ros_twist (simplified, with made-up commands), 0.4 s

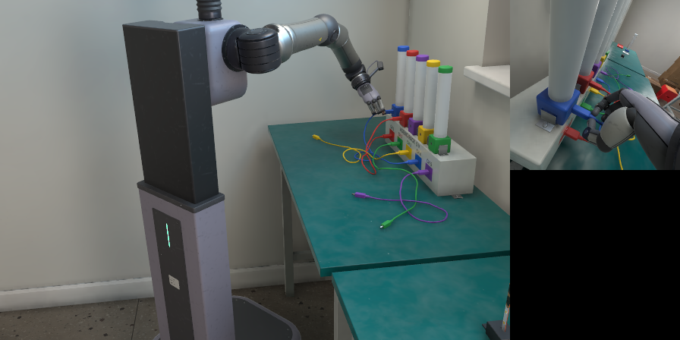R 589 -200 122, 32 -32 -89, -71 -71 0, 1, tips 14 29 90, 16 48 92, 5 37 57, -8 34 51. Base. Camera -905 -1135 653, 64 67 -38, 71 -71 -5

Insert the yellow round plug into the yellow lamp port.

twist: {linear: {x: 0.000, y: 0.000, z: 0.000}, angular: {x: 0.00, y: 0.00, z: 0.00}}
gripper: {position: 0.008}
thumb: {thumb_x: 0.000, thumb_y: -0.003, thumb_z: -0.001}
index: {index_x: -0.002, index_y: 0.002, index_z: -0.001}
middle: {middle_x: 0.000, middle_y: 0.002, middle_z: 0.004}
ring: {ring_x: 0.000, ring_y: 0.000, ring_z: 0.009}
cmd_vel: {linear: {x: 0.000, y: 0.000}, angular: {z: 0.000}}
